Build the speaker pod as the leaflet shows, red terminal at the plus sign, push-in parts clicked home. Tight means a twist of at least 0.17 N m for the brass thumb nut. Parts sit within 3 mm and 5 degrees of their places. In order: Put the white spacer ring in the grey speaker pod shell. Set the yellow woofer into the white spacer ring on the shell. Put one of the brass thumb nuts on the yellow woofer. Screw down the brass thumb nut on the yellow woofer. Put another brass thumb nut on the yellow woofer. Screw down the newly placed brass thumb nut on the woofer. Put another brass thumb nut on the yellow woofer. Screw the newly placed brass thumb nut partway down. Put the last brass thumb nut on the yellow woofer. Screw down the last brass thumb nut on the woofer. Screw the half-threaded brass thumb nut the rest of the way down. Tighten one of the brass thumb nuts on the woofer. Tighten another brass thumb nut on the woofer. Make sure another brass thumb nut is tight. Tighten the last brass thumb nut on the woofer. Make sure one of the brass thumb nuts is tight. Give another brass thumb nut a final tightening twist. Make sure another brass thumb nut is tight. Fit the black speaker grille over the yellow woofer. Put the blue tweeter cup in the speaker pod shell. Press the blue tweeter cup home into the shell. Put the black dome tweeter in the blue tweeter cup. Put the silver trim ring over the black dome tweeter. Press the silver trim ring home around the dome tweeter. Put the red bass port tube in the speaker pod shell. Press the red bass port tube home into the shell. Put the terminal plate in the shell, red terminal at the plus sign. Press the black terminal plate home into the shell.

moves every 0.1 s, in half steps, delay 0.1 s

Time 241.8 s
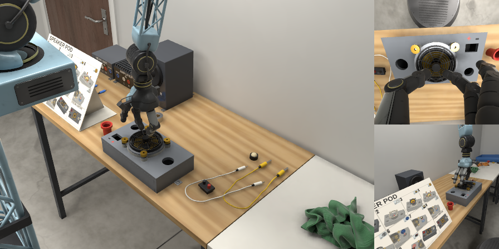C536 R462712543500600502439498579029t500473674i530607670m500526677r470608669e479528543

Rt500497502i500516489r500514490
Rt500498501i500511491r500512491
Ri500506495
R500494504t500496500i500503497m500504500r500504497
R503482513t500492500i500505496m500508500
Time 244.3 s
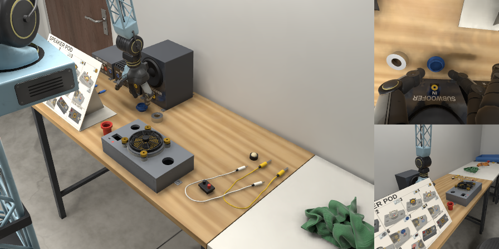C536 R449736632510598514429497570055t500460676i530625657m500538678r470624657e426557592

hold
hold
hold
R501512498
R503522499
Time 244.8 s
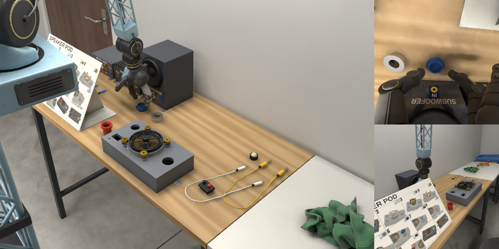C536 R449737632510598515429496570055t500460676i530625657m500538678r470624657e427557592

R501530498
R501526498t500502500m500499500
R499516497t500505500m500495500
R500508500t500508500m500492500
Rt500511500m500489500
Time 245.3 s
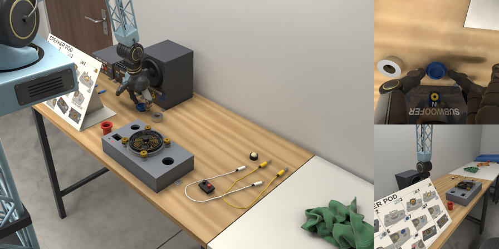C536 R449742632510598515429496570048t500463676i530625657m500534678r470624657e428562592

Rt500502500i500499501m500498500
Rt500503499i500496503m500494498r500497502
Ri500493506m500495498r500496504
Rt500506499i500493506m500492499r500494505
Ri500494505m500493499r500493506
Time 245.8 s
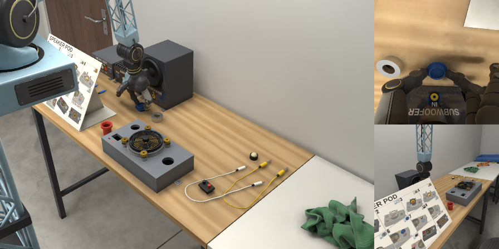C536 R449742632510598515429496570041t500466676i530619662m500531677r470621660e428562593

Ri500495504r500495504
hold
Rm500493499
R501492498i500498501r500499501
R501476498
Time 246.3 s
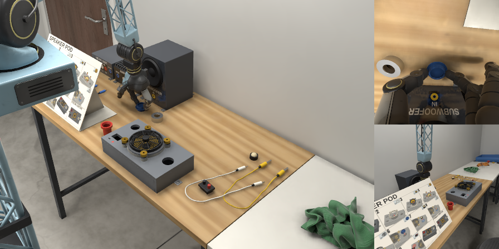C536 R449741632510598515429496570037t500468676i530614666m500529678r470616664e428562592

R502448501t500505499m500493499
R500416500t500507499i500499501m500492498r500501499
R500392500t500508498i500498502m500491497r500501499
R499382497t500508498i500496503m500489497r500499500
R501382498t500509498i500496503m500487497r500496503
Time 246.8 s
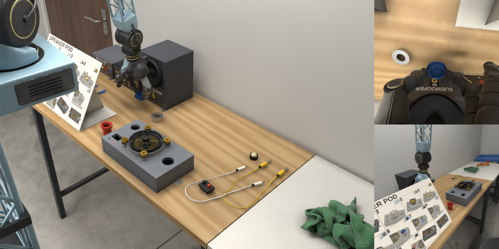C536 R449721632510598516429496570036t500469676i530611668m500528678r470615665e425543588

R501380498m500486496r500494504
R503382499t500510497i500497502m500485495r500493505
R500380500t500511497m500483495e452406462
R500382500i500497501m500482494r500495503e448412461
R500380500t500512497i500497502m500481494r500496502e450414457
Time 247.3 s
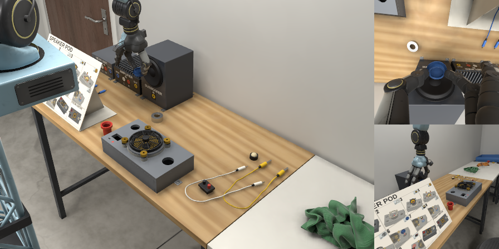C536 R449691631510598516429496570035t500470676i530607671m500528678r470607670e416518578

R500384500498500499500t500513496i500495502m500480493r500496502e455420455
R503388499t500514496i500494503m500479493r500495503
R504406493497504501500r500494503
R508430479497510501500i500494503r500494503
R513460457496518503500
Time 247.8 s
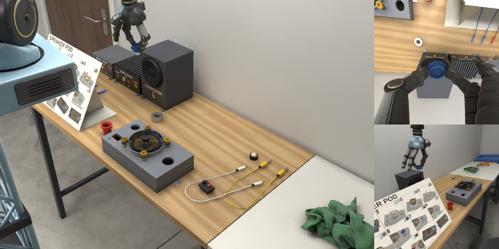C536 R449666630510598515431496572035t500470676i530600674m500528678r470599674e408501567

R521486432496530503500i500495502m500478493r500496502
R526504417498538504500
R527518411498540504500
R527522411496538503500e514498494
R526528412496538503500e516504499
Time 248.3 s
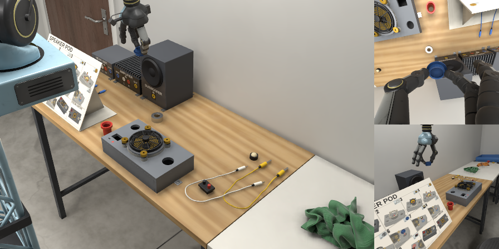C536 R456667610511599510455496589035t500470676i530595676m500528678r470596676e411496562

R526532412496540503500
R527534411496540503500
R527536411496540503500
R526538412497540501500
R524540411497540501500
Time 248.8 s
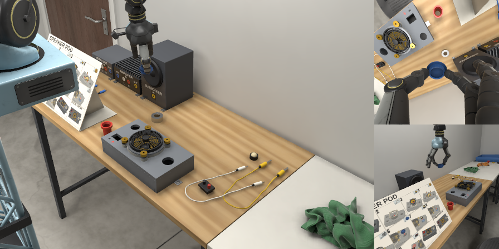C536 R462675588511599505488497599035t500470676i530595676m500528678r470596676e420499562

R527542411497538501500
R527542411497538501500
R529544411498540499500
R526546412498540499500
R527548411498540499500
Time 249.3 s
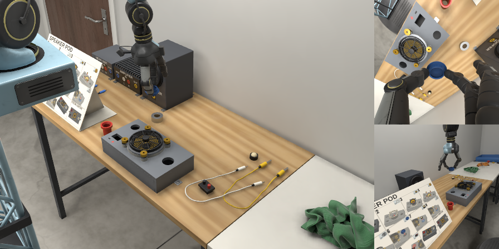C536 R469687566512599499522498597035t500470676i530595676m500528678r470596676e439504558

R526550412498538499500
R527552411498538499500
R526554412499540497500e615548444
R528556413499540497500e618554434
R529560411497540496500e615562430
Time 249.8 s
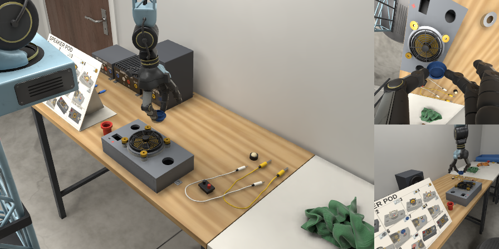C536 R476700543512599493554499584035t500470676i530595676m500528678r470596676e467515546

R529564411497538496500e613570427
R524570416500538496500e607578424
R523576422500534496500e597586426
R517572439500526496500e580582439
R512556463499516497500
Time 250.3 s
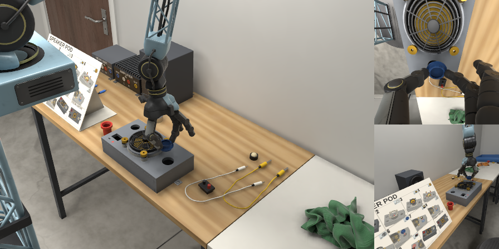C536 R482718523513598488577498564035t500470676i530595676m500528678r470596676e491535529

R505534485501508498500
R502516496
hold
hold
hold
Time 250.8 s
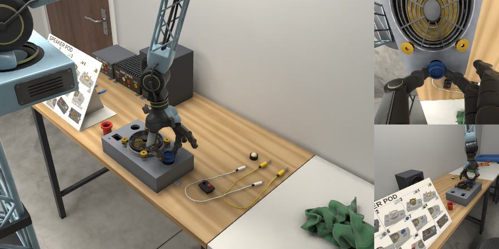C536 R482722521513598488579497561035t500470676i530595676m500528678r470596676e495540527

hold
R499504497
R499508497
R499512497
R500512500
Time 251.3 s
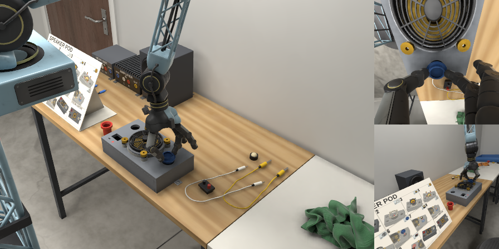C536 R482724521513598488579497562035t500470676i530595676m500528678r470596676e496542526

R500514500
R500514500
R500510500
hold
hold
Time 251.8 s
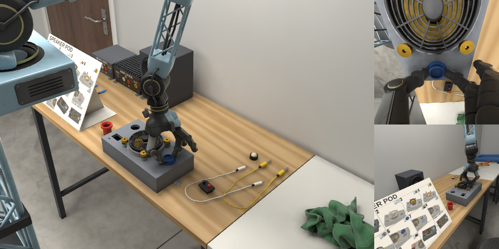C536 R482727521513598488579497562035t500470676i530595676m500529678r470596676e497545527

hold
R500502500t500507499m500489497
Rt500501500m500499500
Rt500499500m500501500
R500500500502500501500t500499500
R503492499509500504500t500498500m500500499
R504482497515500510500t500498500m500500499
R507474495520500514500t500495500i500502499m500505500r500502499
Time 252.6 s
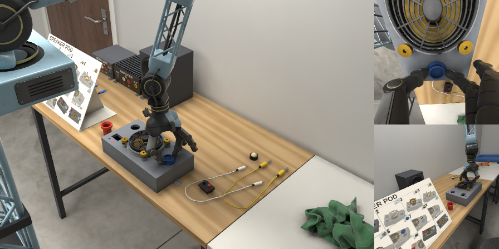C536 R482725521510599493579497561039t500468676i530595676m500530678r470596676e500543519

R506474496519500516500t500501500i500530481m500499500r500529481
R503486499513500511500t500506500m500494500
R500498500506500505500t500511500m500489500
Rt500512500m500488500
Rt500504499m500495499
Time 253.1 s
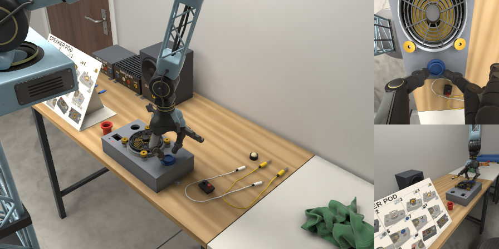C536 R483722521502600502579497561025t500475676i530624658m500523678r470624658e503540506

Rt500517493i500496503m500474489r500498502
Rt500502500i500501499m500499500r500501499
Rt500501500i500501499m500500501r500501499
Rt500513495i500498502m500484493r500499501
Rt500497502i500501499m500503502r500501499
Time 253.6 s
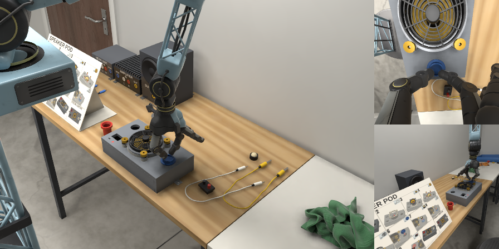C536 R483722521502600502579497561004t500484674i530623658m500511675r470623658e503540505

Rt500503500i500500501m500495499r500501499
Rt500495503i500503498m500510505r500502498
hold
R500506500
R500512500t500498501r500503497
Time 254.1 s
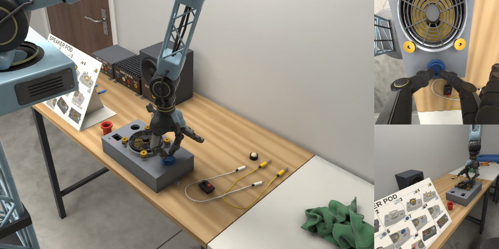C536 R483723521502600502579497561010t500482675i530625657m500515678r470622659e503540505

R500518500
R502518501
R502524501
R504532502t500497502
R504536502
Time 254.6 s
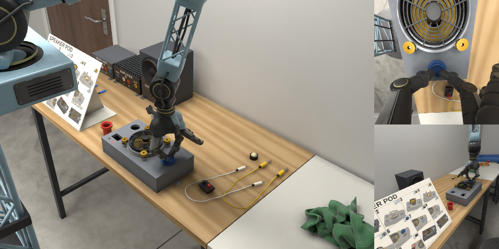C536 R482724520501600501579499561008t500485673i530625657m500516678r470622659e503542507

R507540504t500495504
Rt500493505
R508538506t500496503i500498501m500493497r500502498
Rt500503500i500494505m500483493r500498501
Rt500510497i500493506m500474487r500495504
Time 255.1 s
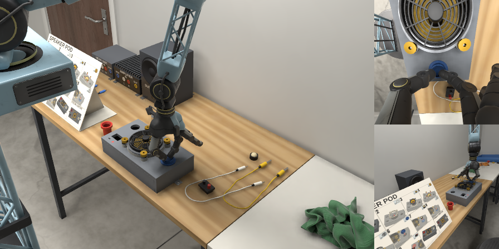C536 R482725520500600500579500561000t500487671i530622659m500510675r470621661e503542509

R510536507t500514496i500492506m500473485r500493506
R512526508i500492506r500494504
R513510509i500492506m500479488r500495503
R513488509t500509498i500496503m500483490r500498501
R511462505t500497502i500504497m500501498r500506496
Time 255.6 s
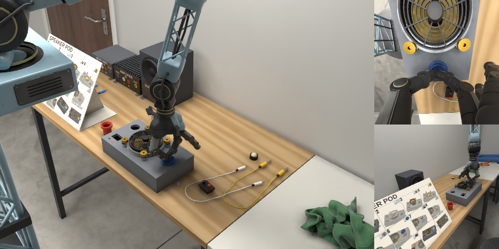C536 R483725521501600501579498561000t500488671i530611667m500505674r470610669e503542508

R518440504503502499500t500481504i500511491m500521503r500513490
R544442511501504498500t500475505i500513490m500528504
R574464522500506500500
R597482530500508500500r500505496
R605494532499510502500t500496500m500504500
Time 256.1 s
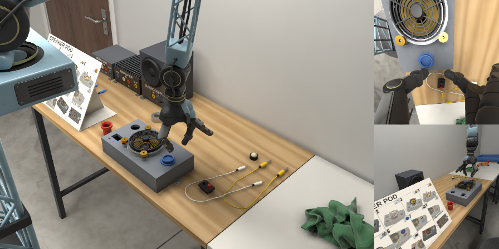C536 R496714525502600502581497558044t500465676i530625657m500532678r470620661e496529513

R608502534500510500500t500499500m500501500r500505496
R608510534500510500500
R607516531498510499500e483536570
R606518529498510499500e485546571
R605522532498510499500r500502498e491554563
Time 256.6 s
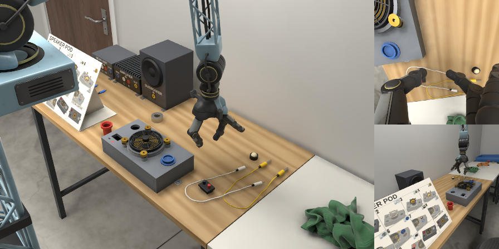C536 R523716533501600501586499550045t500464676i530625657m500533678r470623659e491535530

R605526532501510498500e499562551
R606532530501510498500e504570542
R603536527501510498500
R600540528498510499500
R597546526499510497500
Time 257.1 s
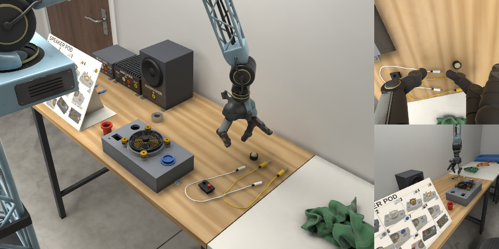C536 R549724540501600501590499543045t500464676i530625657m500533678r470623659e492554541

R589556527499508497500
R569556519501506498500
R539550511
R518532500502502496500
hold
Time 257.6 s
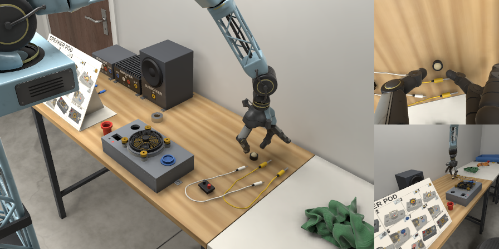C536 R563736545501600500592499539045t500464676i530625657m500533678r470623659e495573543

R500502500
hold
hold
R501508503
R502516505
